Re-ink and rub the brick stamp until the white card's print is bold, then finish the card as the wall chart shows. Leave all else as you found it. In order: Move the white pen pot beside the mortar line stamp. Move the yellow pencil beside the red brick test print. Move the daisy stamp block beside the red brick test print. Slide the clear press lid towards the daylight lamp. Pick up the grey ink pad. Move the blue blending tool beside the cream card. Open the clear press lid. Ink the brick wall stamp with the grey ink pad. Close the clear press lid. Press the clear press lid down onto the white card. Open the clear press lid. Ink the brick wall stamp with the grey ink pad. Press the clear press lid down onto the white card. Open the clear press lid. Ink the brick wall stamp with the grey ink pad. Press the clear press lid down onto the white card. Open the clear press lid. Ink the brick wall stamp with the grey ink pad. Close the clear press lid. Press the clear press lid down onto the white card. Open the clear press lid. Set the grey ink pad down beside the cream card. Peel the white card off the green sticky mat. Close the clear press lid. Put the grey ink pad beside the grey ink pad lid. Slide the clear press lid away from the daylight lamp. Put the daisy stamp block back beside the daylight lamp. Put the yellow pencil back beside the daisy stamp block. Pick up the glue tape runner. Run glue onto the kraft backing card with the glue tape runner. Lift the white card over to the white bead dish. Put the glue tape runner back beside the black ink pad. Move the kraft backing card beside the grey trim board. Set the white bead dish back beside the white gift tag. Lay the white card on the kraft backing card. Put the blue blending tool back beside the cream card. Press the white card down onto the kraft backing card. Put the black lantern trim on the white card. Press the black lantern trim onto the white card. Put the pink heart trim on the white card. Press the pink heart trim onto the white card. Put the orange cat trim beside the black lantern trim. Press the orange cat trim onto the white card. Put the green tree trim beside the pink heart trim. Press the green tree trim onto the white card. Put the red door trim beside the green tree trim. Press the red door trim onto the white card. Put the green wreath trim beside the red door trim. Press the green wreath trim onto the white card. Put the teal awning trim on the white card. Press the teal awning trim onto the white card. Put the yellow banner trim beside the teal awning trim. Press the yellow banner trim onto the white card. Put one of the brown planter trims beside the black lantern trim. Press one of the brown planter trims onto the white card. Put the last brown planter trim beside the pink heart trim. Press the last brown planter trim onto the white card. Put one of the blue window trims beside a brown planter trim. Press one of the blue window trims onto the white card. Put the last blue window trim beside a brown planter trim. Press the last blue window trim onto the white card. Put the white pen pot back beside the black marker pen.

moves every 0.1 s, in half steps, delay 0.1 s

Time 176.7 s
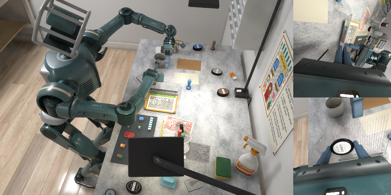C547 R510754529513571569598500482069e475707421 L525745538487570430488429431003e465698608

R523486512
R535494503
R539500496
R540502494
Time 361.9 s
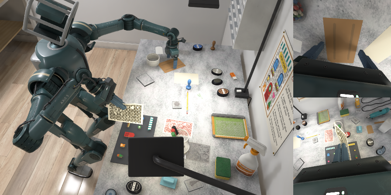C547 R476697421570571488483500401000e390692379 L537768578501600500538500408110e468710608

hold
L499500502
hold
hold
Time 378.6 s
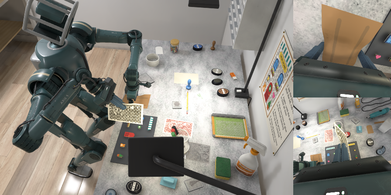C547 R476697421570571488483500401000e390692379 L478772492500600500483500401108e479712567

hold
hold
L502506501
L502496501
L501482503
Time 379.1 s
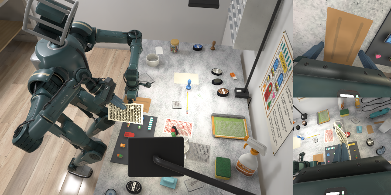C547 R476698421570571488483500401000e390692379 L478772492500600501483500401110e479712567

L502460501
L502442501
L502440501
L502450501
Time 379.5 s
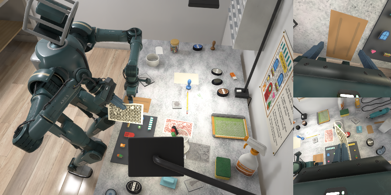C547 R476697421570571488483500401000e390691379 L478762493500600501483501401110e479707567

L502472501
hold
L500500500
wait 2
R500512521496500500500 L508494523
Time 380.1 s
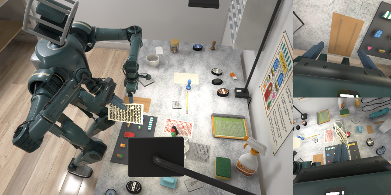C547 R476697421570571488483500401000e390691379 L478758493500600501483501401110e479705567

R501524546492500502500 L517488550
R503536572486500504500 L526480575
R504544586483500502500 L532478589
R503548592482500504500 L534474595
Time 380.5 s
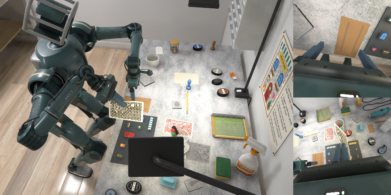C547 R476703432569571483483492402000e401687383 L482755504500600501483501401110e478703581

R503548592482500504500e600452551 L533476597
R504546590483500502500 L532478598500502500500
R503546592483500502500 L533480599
R503548592484500505500e605462596 L532484598500500500500
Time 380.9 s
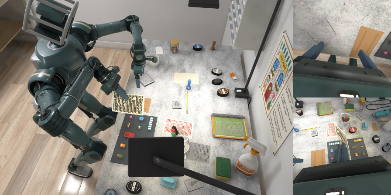C547 R477713452567569473483479404000e423678396 L489750525500600500482500402110e473702600

R504548595482500504500e594446613 L531486600
R504546595482500504500e575436628 L531492600
R503544592483500502500e565450634 L531494600
R502546590485500503500e552464641 L531498600
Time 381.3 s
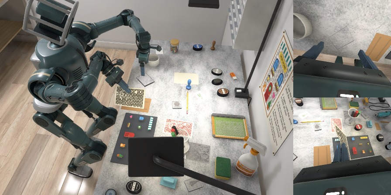C547 R477723471565567464483467407000e440666422 L495748546500600500483500402110e463702615

R503550592484500505500e546480644 L530500602
R503556588484500505500e532488644 L530504602
R503566579486500504500e529510629 L531504600
R506574557493498501500 L526502593
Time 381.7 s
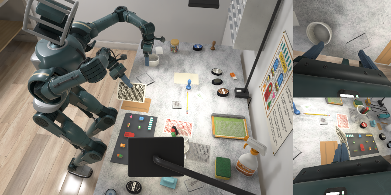C547 R478735490563563456484455412000e447664451 L501748567500600500483500402110e453703626

R504582540 L523502585
R503570524 L520502565
R503552515500500500500 L514502546
R502528508 L507500524
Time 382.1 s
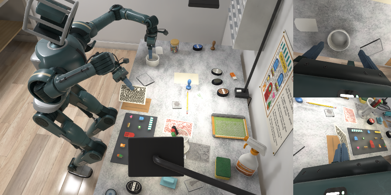C547 R478750498564562455484453413000e452673462 L505749583500600500483500402110e448704631

L502500508
hold
hold
hold
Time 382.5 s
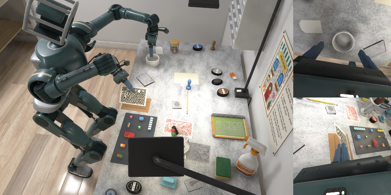C547 R478752499563562455484453413000e452674462 L506748585500600500483500402110e447704631

L498528495
L498554492
L498566495
L499560497
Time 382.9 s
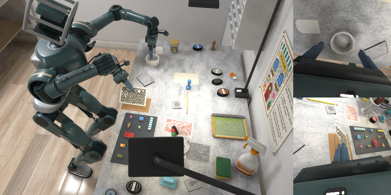C547 R478752499563563455484453413000e452674462 L506756584500600500483500402110e447706631

L498554499
L498546499e499502502
L500528500
hold
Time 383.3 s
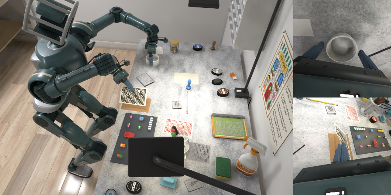C547 R478752499563563455484453413000e452674462 L505767584500600500483500402110e447708631

hold
hold
L500500500500500500495
hold
L500500500500500500495
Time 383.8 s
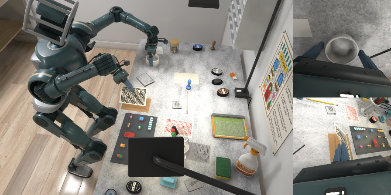C547 R478752499564563455484453413000e452674462 L505767584500600500483500402105e447708631

L500500500500500500495
L500500500500500500495
L500500500500500500495
L500500500500500500495
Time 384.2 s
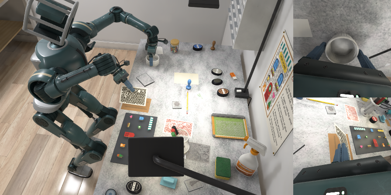C547 R478752499564563455484453413000e452674462 L505767584500600500483500402095e447708631

L500500500500500500495
L500500500500500500495
L500500500500500500495
L500500500500500500495
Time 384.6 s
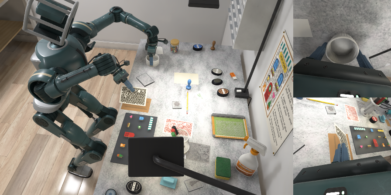C547 R478752499564563455484453413000e452674462 L505767584500600500483500402088e447708631

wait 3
L502488501
L506476501
L524478501
L540488505
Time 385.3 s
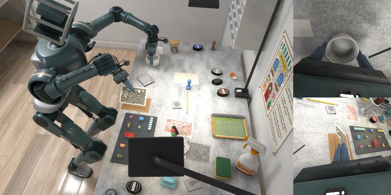C547 R478752499564563455484453413000e452674462 L506764584500600500483500402088e448707630

L549496506
L546498506
L534504504
L521510502
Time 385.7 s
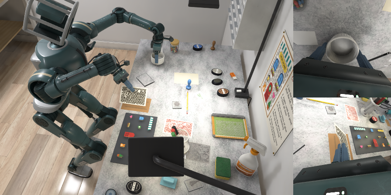C547 R478752499563563455484453413000e452674462 L516763585500600500483500402088e454707626

L511516501
L504516500
L500510500
hold
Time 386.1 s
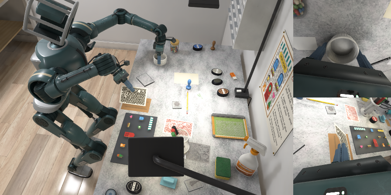C547 R478752499563563455484453413000e452674462 L518767586500600500483500402088e454708625

hold
R505508487 L498502499
R509514475 L498504499500500500522
R510518469
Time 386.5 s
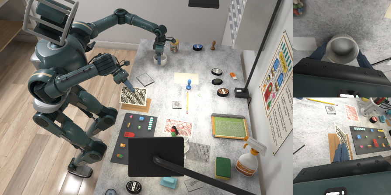C547 R479753497564562455484453413000e453675461 L518767586500600500483500402088e454708625

R509518471
R506518480
R505520491500502500500
R503524506
